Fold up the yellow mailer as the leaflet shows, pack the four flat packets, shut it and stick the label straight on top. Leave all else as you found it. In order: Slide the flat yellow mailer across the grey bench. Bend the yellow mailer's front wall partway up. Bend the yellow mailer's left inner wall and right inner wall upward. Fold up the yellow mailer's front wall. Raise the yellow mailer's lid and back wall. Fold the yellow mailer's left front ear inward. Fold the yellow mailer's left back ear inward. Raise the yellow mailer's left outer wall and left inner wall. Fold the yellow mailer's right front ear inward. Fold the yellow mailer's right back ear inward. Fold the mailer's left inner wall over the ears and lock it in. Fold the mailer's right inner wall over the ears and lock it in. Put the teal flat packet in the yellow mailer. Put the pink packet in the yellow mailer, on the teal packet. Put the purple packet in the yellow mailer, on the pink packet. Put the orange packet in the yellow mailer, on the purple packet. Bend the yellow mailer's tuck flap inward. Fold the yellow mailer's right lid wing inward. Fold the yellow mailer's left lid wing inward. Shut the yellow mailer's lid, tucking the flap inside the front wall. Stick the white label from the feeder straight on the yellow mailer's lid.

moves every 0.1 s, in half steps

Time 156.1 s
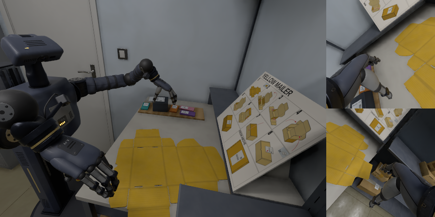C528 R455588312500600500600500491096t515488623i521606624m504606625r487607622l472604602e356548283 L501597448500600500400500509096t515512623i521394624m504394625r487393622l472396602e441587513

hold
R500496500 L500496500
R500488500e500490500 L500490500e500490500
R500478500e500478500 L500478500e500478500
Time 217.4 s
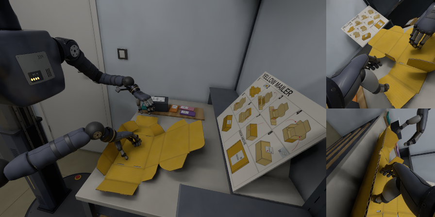C528 R461639393549586486534496594075t514502624i520592626m504592625r488592622l472594607e369609330 L473619456528593475430537561061t515491624i521415625m504415625r488414622l473413609e379587529

L500504534484520485500e493428552
Rt509502501 L505512531487516489500l500497499e490476517
L506512528487516489500i500499500m500499500r500499500e475528486
Ri501500500 L505520526483520487500t500504500i500497500m500496500r500496500l500497499e466566458
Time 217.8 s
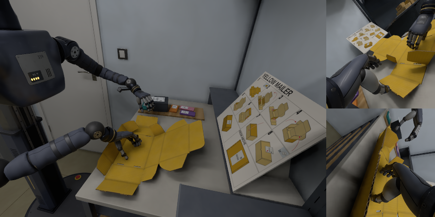C528 R461639393549586485535496594075t514502625i521592626m504592625r488592622l472594607e369609330 L473619463533586461444551565071t515496624i521410625m504410625r488410622l473410609e376581534

L502532526482522486500t500501500i500499500m500499500r500499500l500497499e473578440
L501536514483520487500t500506500i500495500m500494500r500494500l499494497
L499536496486514491500t500502500i500499500m500499500r500499500l500498499
Ri502500499 L500534480488508491500t500505500i500496500m500496500r500496500l500496498
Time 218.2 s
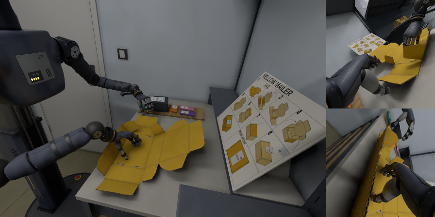C528 R461639393549586485535496594075t514502625i521592626m504592625r488592622l472594607e369609330 L473626465535577446459564564080t515501624i521406626m504406625r488405622l473407608e372595522

L497532472490502493500i500497500
L493526460487500492500t500502500
L489518448483500490500m500499500
Ri501500501 L490510443484500492500
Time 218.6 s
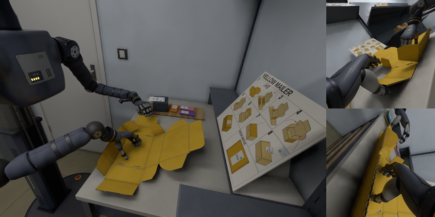C528 R462639393549586485535497594075t514502625i521592624m504592625r488592622l472594607e369609330 L471631458538569439463572559085t515503624i521403626m504404625r488403622l473406607e370603511

L491504444487500492500
Ri501499501 L492498456e492512479
L495492469
L500478480501500502500
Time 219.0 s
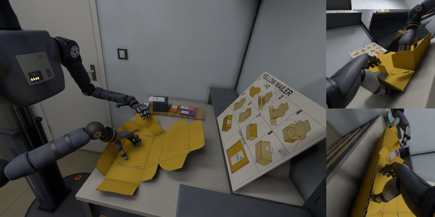C528 R461639393549586485535496594075t514502625i521592625m504592625r488592622l472594607e369609330 L469630448541563434467578553085t515503624i521403626m504404625r488403622l473406607e368606506

L503462483505502504500
Rt509502500 L504454472513508508500
L504450458521518512500t502498501
L501456444525524514500t502496501
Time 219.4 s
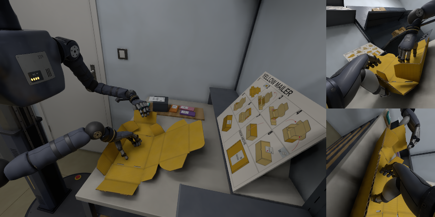C528 R461639393549586486535496594075t514502624i521592625m504592625r488592622l472594607e369609330 L468621442533571438467571563088t513507624i521403626m504404625r488403622l473406607e374600516

L498466437528524514500t503495501e593442549
L495476436528522511500t503494501
L495482439524518509500
Ri501500500 L497494465512508506500t502496501
